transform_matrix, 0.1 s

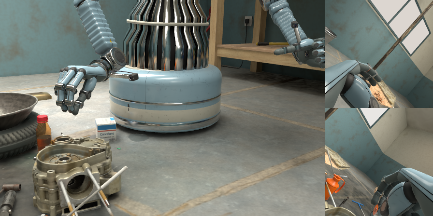R 379 -513 212, 27 -39 -88, 55 -69 48, 12, tips 16 75 126, 25 103 127, 7 103 127, -9 63 71, -21 60 63. L 602 22 346, -17 -98 -10, -97 18 -15, 108, tips 16 -23 126, 25 -155 127, 7 -155 127, -11 -156 122, -28 -156 103. Camera 1144 -736 418, -82 52 -26, 53 85 1
right matrix: 0.793 0.546 0.270 0.379 0.608 -0.689 -0.393 -0.513 -0.029 0.476 -0.879 0.212; gripper: 0.012; thumb: 0.016 0.075 0.126; index: 0.025 0.103 0.127; middle: 0.007 0.103 0.127; ring: -0.009 0.063 0.071; little: -0.021 0.060 0.063
left matrix: -0.167 -0.972 -0.165 0.602 -0.075 0.180 -0.981 0.022 0.983 -0.151 -0.102 0.346; gripper: 0.108; thumb: 0.016 -0.023 0.126; index: 0.025 -0.155 0.127; middle: 0.007 -0.155 0.127; ring: -0.011 -0.156 0.122; little: -0.028 -0.156 0.103

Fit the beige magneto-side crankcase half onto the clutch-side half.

right matrix: 0.791 0.496 0.359 0.379 0.612 -0.613 -0.500 -0.512 -0.028 0.615 -0.788 0.229; gripper: 0.013; thumb: 0.016 0.075 0.127; middle: 0.007 0.104 0.127; ring: -0.010 0.063 0.071
left matrix: -0.167 -0.972 -0.165 0.603 -0.075 0.179 -0.981 0.022 0.983 -0.152 -0.103 0.346
